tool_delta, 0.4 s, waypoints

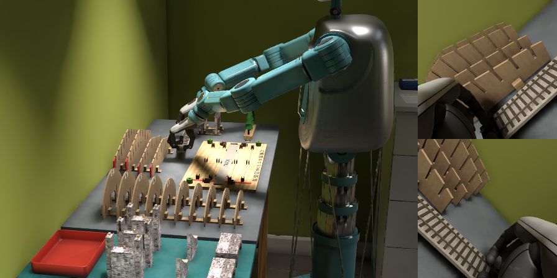R -84 787 2516, -1 100 0, -100 -1 7, 6, tips 18 32 106, 18 62 108, 6 45 63. L -107 789 2266, 0 100 0, 100 0 -9, 6, tips 18 -31 107, 18 -61 108, 6 -44 64. Base. Camera 817, 0 31 95, 100 0 0

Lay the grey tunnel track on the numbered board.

R508495429500500500494t500504497i501495498m500500500 L493504429500500500494t501494497i501504498m500499499 B500500500
